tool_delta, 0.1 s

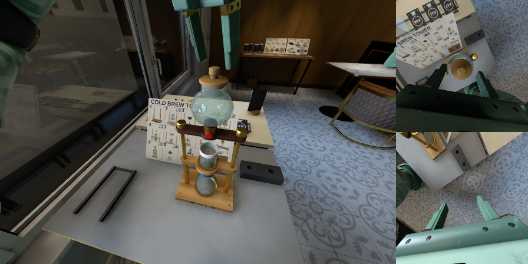R 375 55 264, 0 100 -2, 54 1 84, 68. L 31 46 277, 25 95 19, 61 0 -79, 70. Base. Head 17 39. Camera 534, 0 63 78, 100 0 0

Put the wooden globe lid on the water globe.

R500500500 L493483482500507500514 B500500500 E500501
